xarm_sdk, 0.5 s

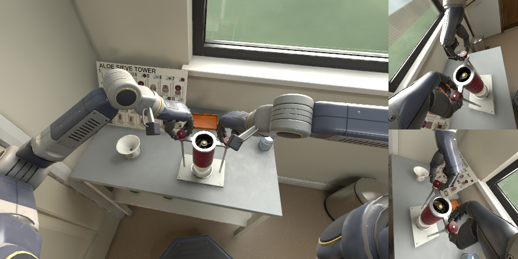R 398 -136 244, 0 0 -100, 89 45 0, 19, tips 8 30 123, 25 61 124, 6 67 125, -10 40 62, -21 39 55. L 443 9 244, 0 0 -100, -37 93 0, 18, tips 22 -31 124, 24 -67 126, 3 -60 123, -10 -40 60, -21 -40 55. Base. Head -5 52. Camera 109 -6 684, 62 -6 -78, -9 -100 0
right.set_servo_cartesian([398.1, -136.2, 243.8, -179.8, -0.1, 116.9])
right.set_gripper_position(167)
right.move_thumb(8.2, 30.2, 122.7)
right.move_index(24.8, 61.3, 123.9)
right.move_middle(5.9, 67.0, 124.7)
right.move_ring(-9.7, 40.2, 61.8)
right.move_little(-20.6, 39.3, 55.5)
left.set_servo_cartesian([442.6, 8.6, 243.7, -179.9, 0.2, -158.4])
left.set_gripper_position(158)
left.move_thumb(22.0, -30.7, 123.6)
left.move_index(24.2, -66.8, 125.7)
left.move_middle(2.8, -60.3, 123.3)
left.move_ring(-9.8, -39.8, 60.5)
left.move_little(-20.9, -40.0, 54.6)
base.move(0.0, 0.0, 0.0)
head.move(-5.1, 51.6)

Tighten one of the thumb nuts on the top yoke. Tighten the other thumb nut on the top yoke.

right.set_servo_cartesian([400.7, -136.9, 243.8, -179.6, 0.1, 86.1])
right.set_gripper_position(19)
right.move_thumb(24.6, 61.7, 108.8)
right.move_index(21.3, 49.6, 119.5)
right.move_middle(5.4, 50.3, 117.3)
right.move_ring(-9.6, 41.1, 57.3)
right.move_little(-21.0, 40.3, 52.5)
left.set_servo_cartesian([442.1, 7.4, 243.4, -179.7, 0.1, -188.8])
left.set_gripper_position(48)
left.move_thumb(10.6, -49.1, 116.8)
left.move_index(22.5, -53.3, 121.8)
left.move_middle(5.9, -57.1, 122.0)
left.move_ring(-9.7, -41.4, 56.0)
left.move_little(-21.3, -40.9, 51.8)
base.move(0.1, 0.1, 0.0)
